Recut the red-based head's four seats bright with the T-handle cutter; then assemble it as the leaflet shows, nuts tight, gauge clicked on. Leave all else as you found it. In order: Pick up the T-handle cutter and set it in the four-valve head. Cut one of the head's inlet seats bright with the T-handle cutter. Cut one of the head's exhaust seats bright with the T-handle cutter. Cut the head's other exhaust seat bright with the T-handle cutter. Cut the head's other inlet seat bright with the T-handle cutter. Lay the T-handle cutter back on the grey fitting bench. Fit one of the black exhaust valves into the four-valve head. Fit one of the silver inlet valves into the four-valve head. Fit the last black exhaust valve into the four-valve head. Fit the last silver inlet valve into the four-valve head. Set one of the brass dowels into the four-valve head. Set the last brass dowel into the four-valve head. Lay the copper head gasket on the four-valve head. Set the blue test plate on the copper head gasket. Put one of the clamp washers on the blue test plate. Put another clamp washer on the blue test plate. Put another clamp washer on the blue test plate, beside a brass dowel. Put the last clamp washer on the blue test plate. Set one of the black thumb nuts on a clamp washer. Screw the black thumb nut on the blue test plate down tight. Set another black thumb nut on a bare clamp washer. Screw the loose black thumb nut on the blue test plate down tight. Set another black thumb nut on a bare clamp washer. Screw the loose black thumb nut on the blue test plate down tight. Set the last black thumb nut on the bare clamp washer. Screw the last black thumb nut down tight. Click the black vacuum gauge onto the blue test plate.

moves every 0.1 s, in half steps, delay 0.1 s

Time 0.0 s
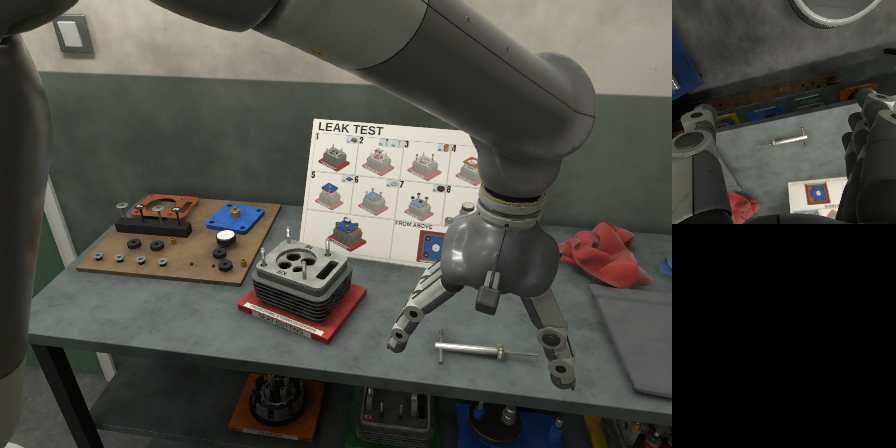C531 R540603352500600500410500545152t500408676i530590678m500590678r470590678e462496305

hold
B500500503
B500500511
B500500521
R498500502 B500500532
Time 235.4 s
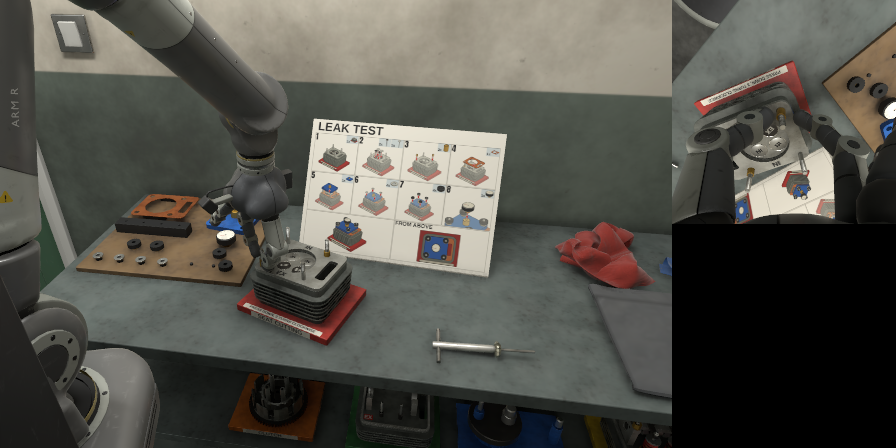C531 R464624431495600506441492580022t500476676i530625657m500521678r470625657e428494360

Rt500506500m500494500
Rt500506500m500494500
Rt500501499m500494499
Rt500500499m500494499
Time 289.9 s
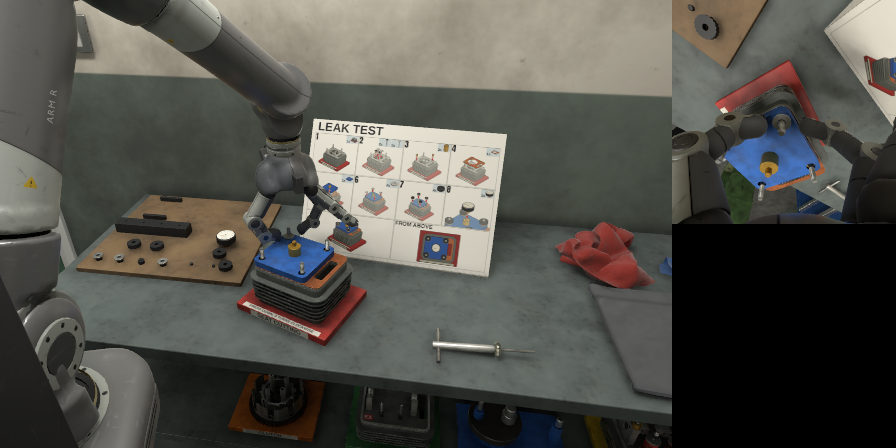C531 R476627450500600501589500546034t500470658i530624658m500527661r470623658e426503383

R496474500r500502498
R477464504
R453464509
R421484514r500503497
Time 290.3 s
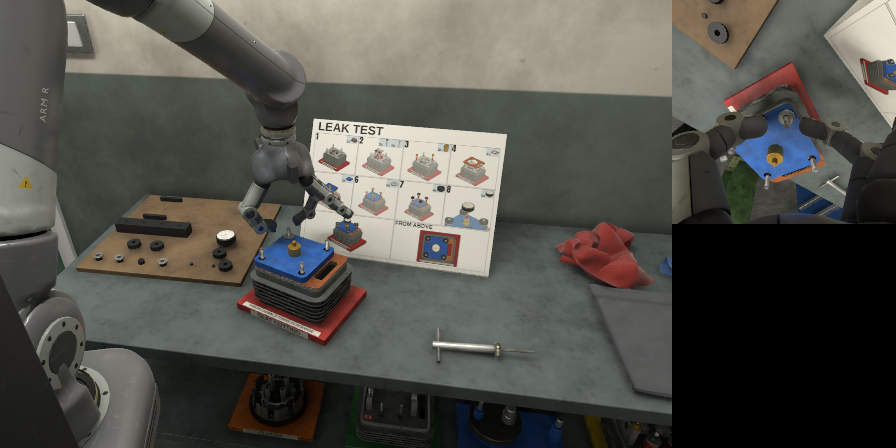C531 R471620450500600501589499546033t500470658i530624657m500527661r470622659e424500379

R396506519499502502500
R382520520
R382526520500502500500
R382530520
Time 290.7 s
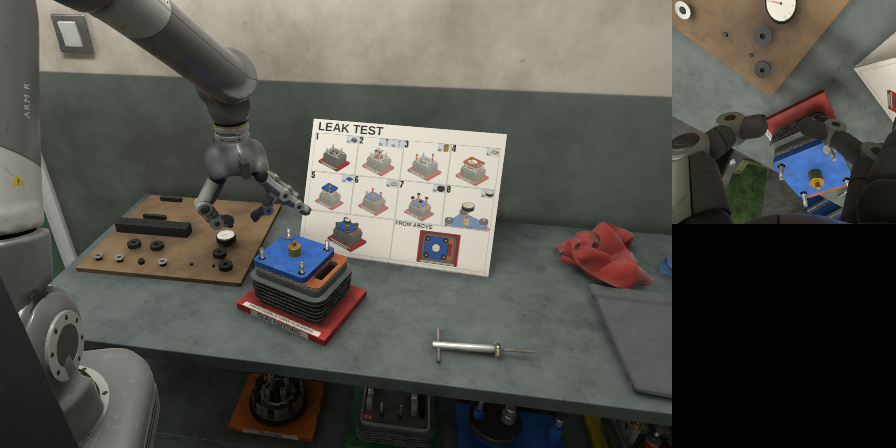C531 R446623454500600500589500545033t500470658i530624657m500527661r470622659e416499378

R380532521500502500500
R380532521
R382532520499502502500
R382530520
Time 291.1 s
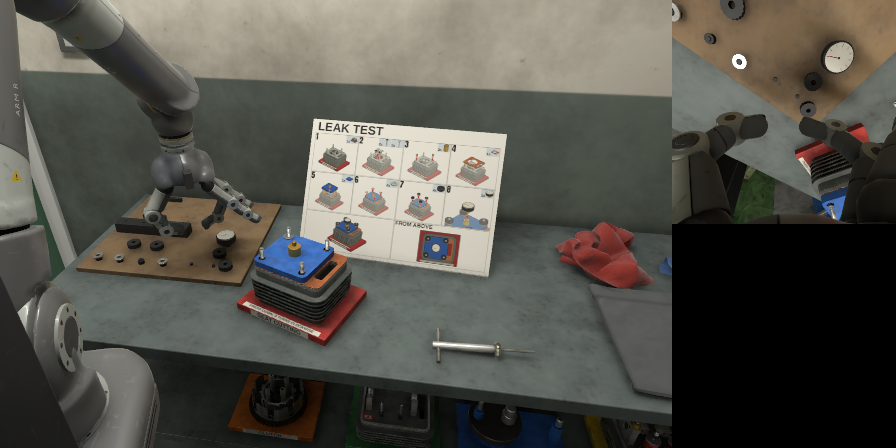C531 R420630459500600500590500544033t500470658i530624657m500527661r470622659e407501381

R382530520502502501500
R382530522502502501500
R384532520
R398530517
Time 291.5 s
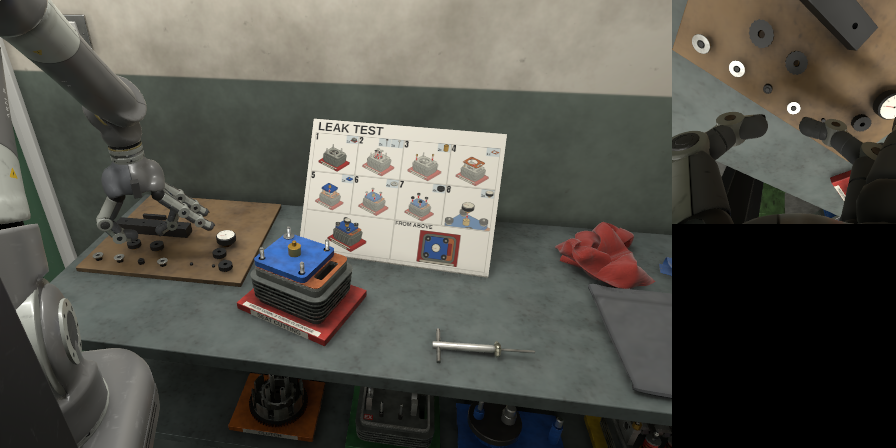C531 R397636463501600500591500542033t500470658i530624657m500527661r470622659e400505385

R418526512
R449522508502502501500
R476520506
R492510503
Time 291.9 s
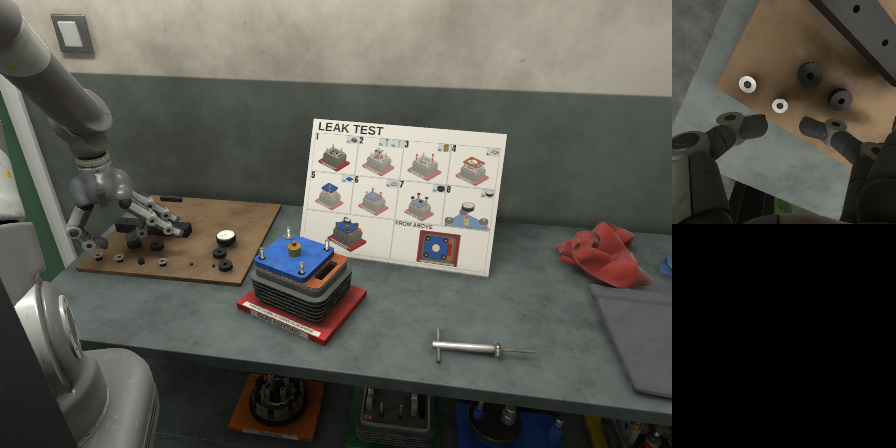C531 R382642466501600500591499541033t500470658i530624657m500527661r470622659e390510390

R498504499
R501500498
hold
hold
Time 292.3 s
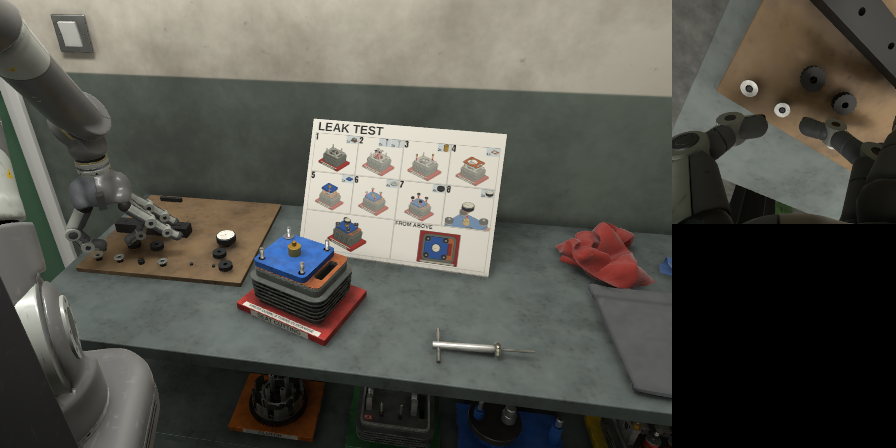C531 R381643466500600501591499541033t500470658i530624657m500527661r470622659e390510390

R500506500
R502516501
R502526501
R502532501
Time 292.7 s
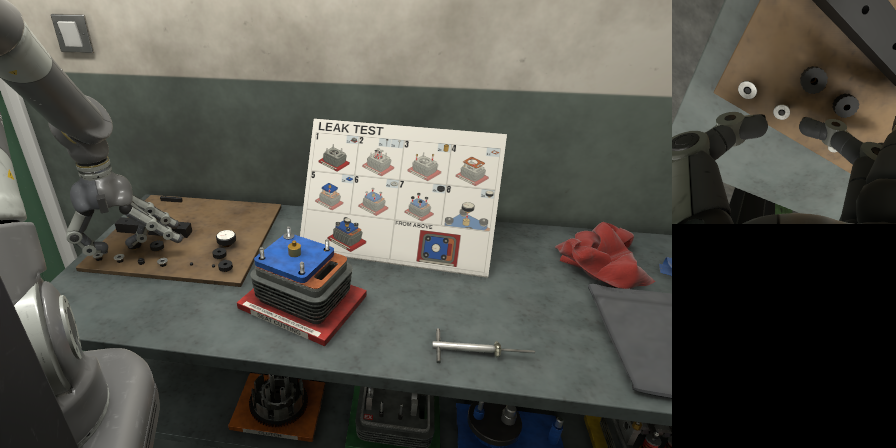C531 R381645466500600501591500541033t500470658i530624657m500527661r470622659e390511391

R500530500
R500520500
R500508500
hold
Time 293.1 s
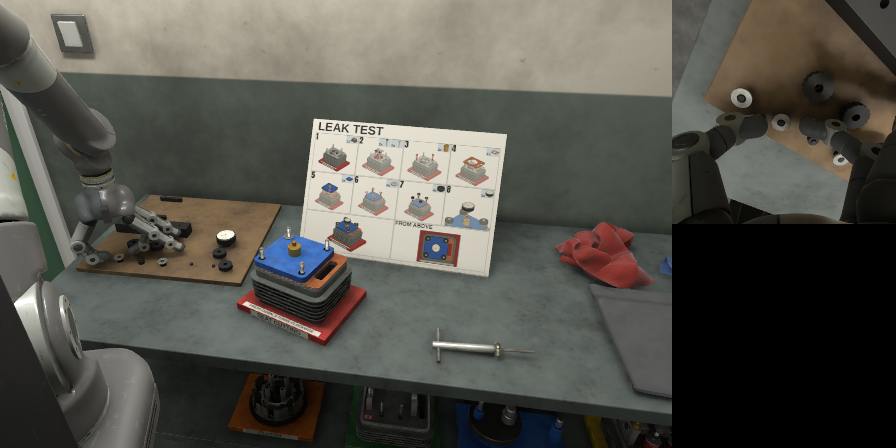C531 R381651466500600500591500541033t500470658i530624657m500527661r470622659e389514394

R500500500
hold
Rt500504500m500495499r500502498
Rt500505500
Rm500495500
Rt500504500m500495500r500503497
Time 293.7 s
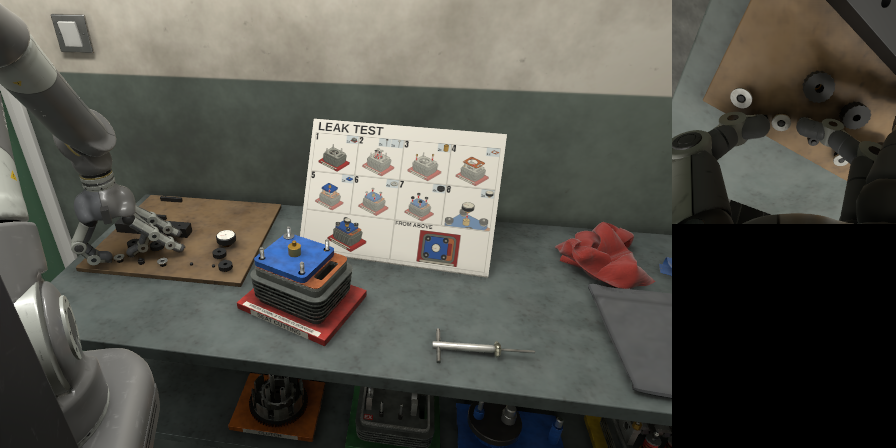C531 R381651466500600501591500541025t500474658i530624657m500523660r470621660e389514394

Rm500495500
Rt500503500m500495500
Rt500503500m500495500
Rt500504500m500495500
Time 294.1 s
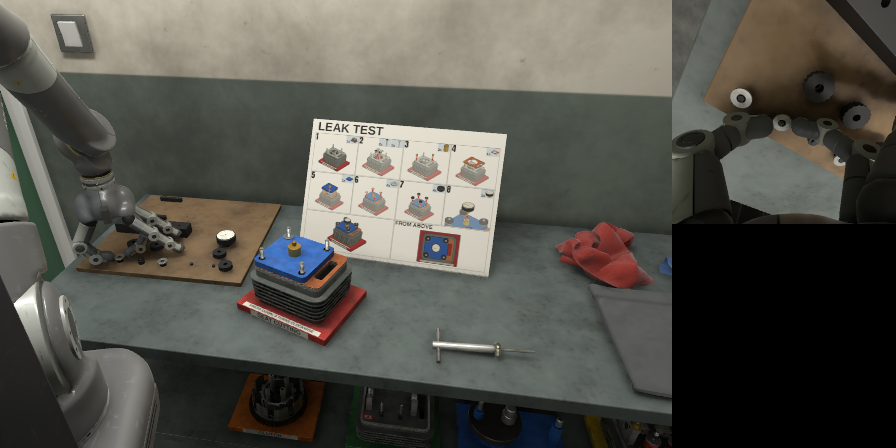C531 R381651466500600501591500541016t500477658i530624657m500517660r470621661e389514394

Rt500500499m500499499
Rt500501498i500497502m500497498r500502498
R500500500t500502498i500493506m500496497r500498502
R500488500t500503499i500493506m500495498r500495504
R503470499i500492506r500494504
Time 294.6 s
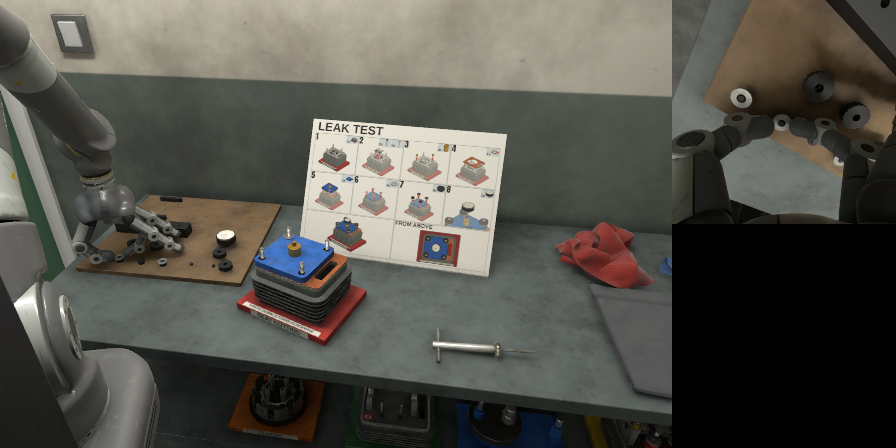C531 R381651466500600501591500541015t500478657i530621660m500516659r470619662e389513394

R506440496502502501500t500503499i500492506r500495504
R514414493503504503500i500492506r500494504
R535400484505504504500i500492505m500496499r500493504
R559400472506506502500i500493505r500496502
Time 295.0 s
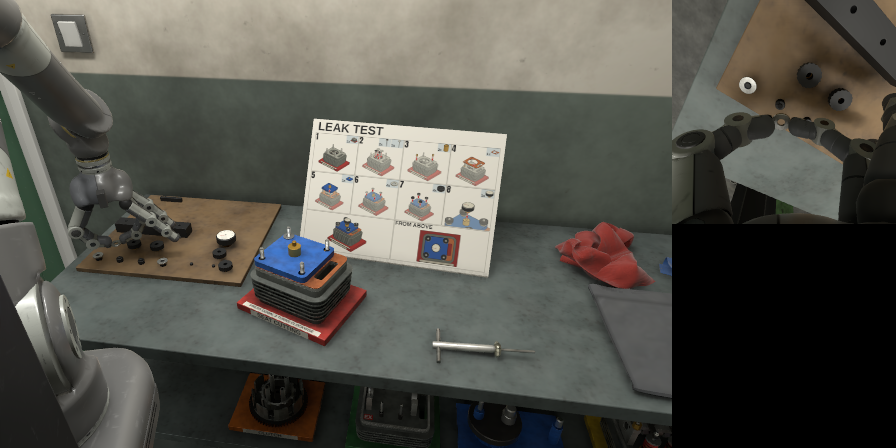C531 R384636465499600503592500540014t500478658i530611668m500515659r470611668e395504383

R581420459506508502500i500495503r500495503
R599444451507510503500i500496502r500494504
R611466448509510504500i500498501
R615478445509510504500i500498501r500496502
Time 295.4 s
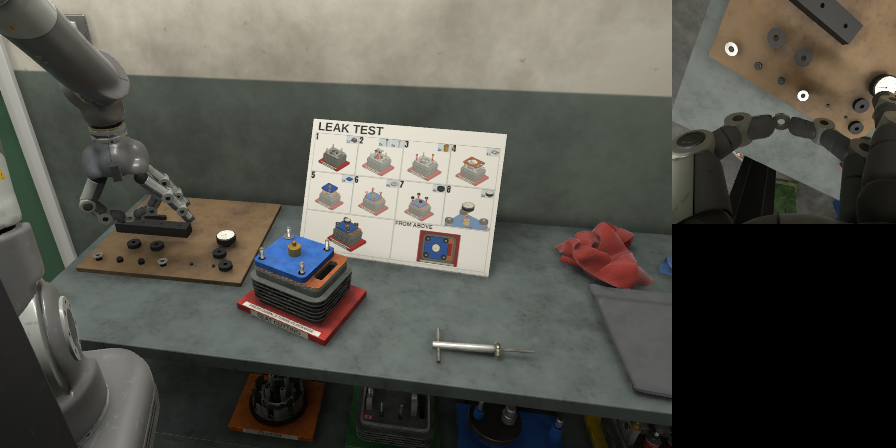C531 R403620456497599510594500534014t500478658i530604672m500515660r470604672e407495365

R614482442508510501500i500497501r500499500
R615482445508510501500
R615482445510512502500i500497501r500498500
R615482445510512502500
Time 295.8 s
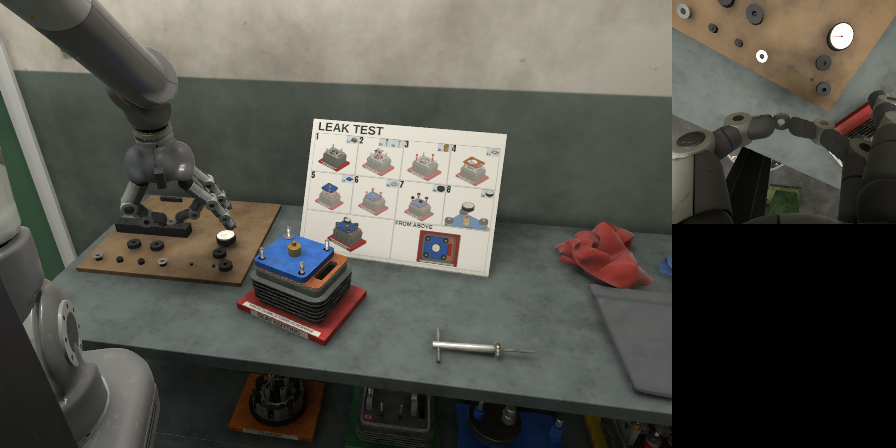C531 R428616443495598518596500527014t500478658i530601673m500515660r470602673e417491349

R614482442510510502500
R615482445510510502500
R615482445508510501500
R615484445508510501500
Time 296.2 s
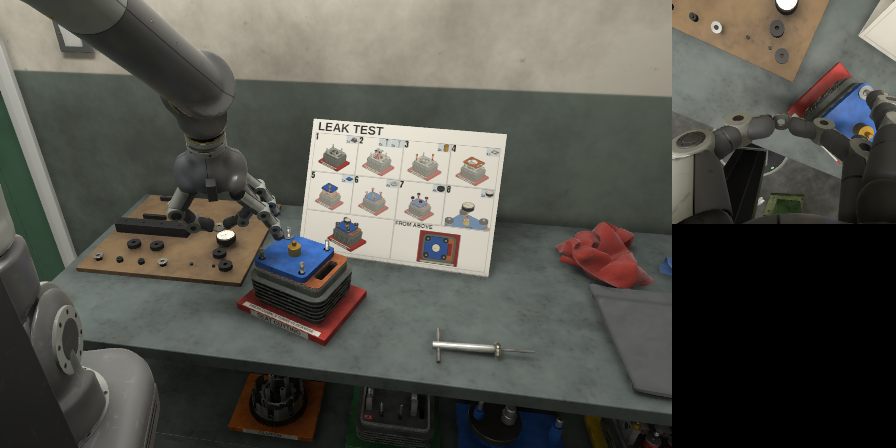C531 R453611431494596526598501519014t500478658i530600674m500515660r470599673e422490338

R615488445509508499500
R610496447507508499500
R591516455504506500500
R569536467503504499500
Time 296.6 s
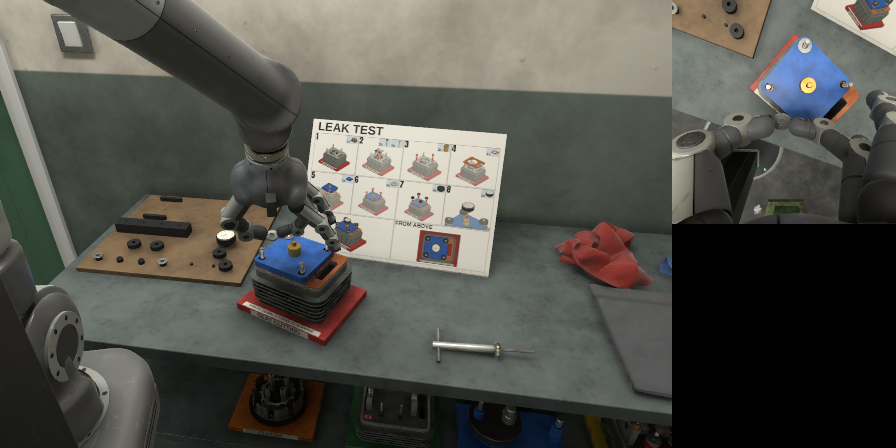C531 R478610419495594533599500513014t500478658i530600674m500515660r470599673e423490339

R539542483
R513534494
R501518498
hold
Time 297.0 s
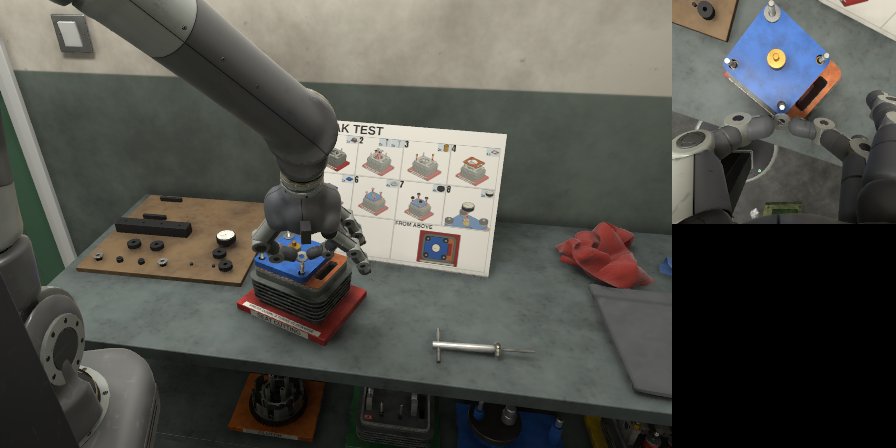C531 R485617416496594534599500512014t500478658i530600674m500515660r470599673e424491348

hold
R499500502
hold
R501508509
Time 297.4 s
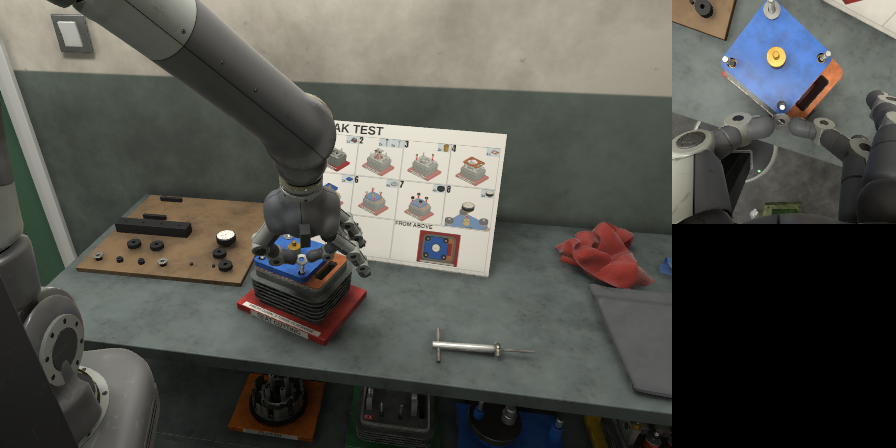C531 R485618416496594534599500512014t500478658i530600674m500515660r470599673e424491348

R500514515
R500516515
R498514510
R499508504e496504516
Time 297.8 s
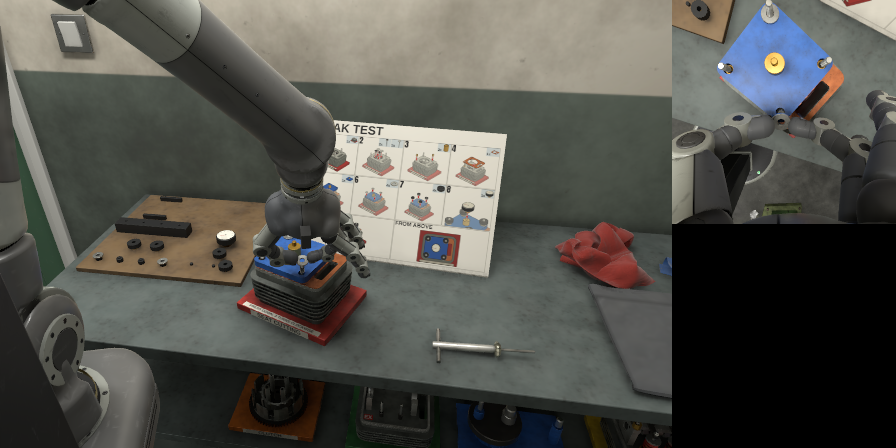C531 R485621419496594534599500512014t500478658i530600674m500515660r470599673e424492354

R499504502
R499502504
R501502503
R500502504
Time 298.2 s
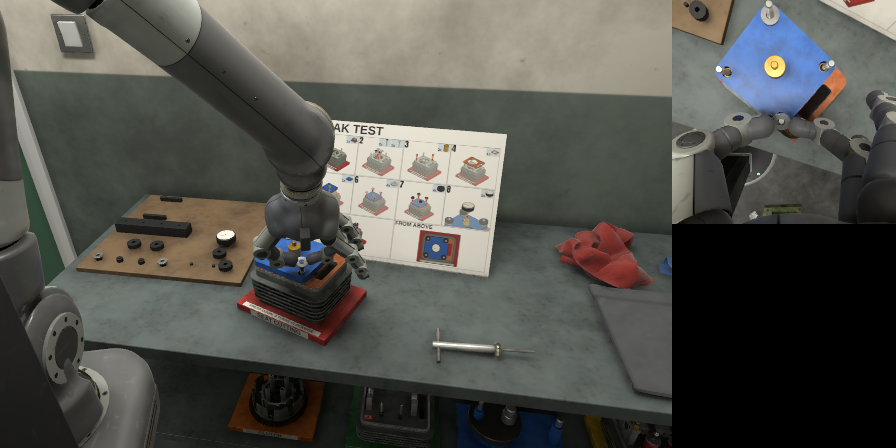C531 R484621420496594534599500512014t500478658i530600674m500515660r470599673e424492355

hold
R498502506486500499500
R498504506471500497500
R500508506463500496500
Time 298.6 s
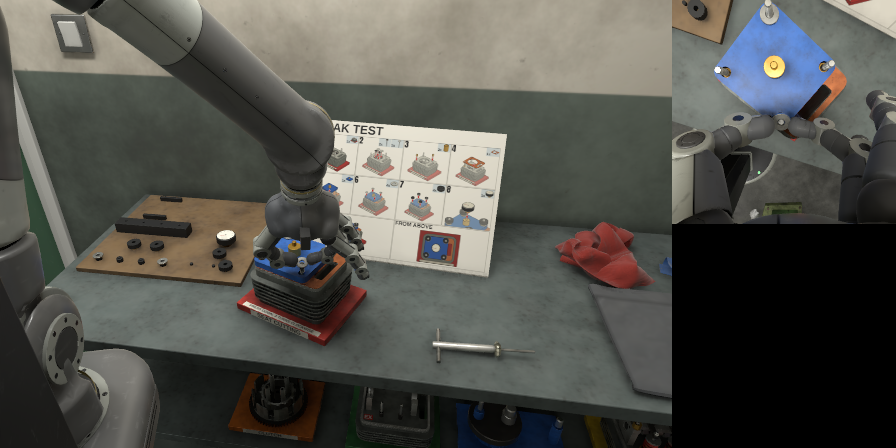C531 R484622420497596527599500512014t500478658i530600674m500515660r470599673e422493360

R500510506463500496500
R500512504471500497500
R499514502480500496500
R500514500488500497500
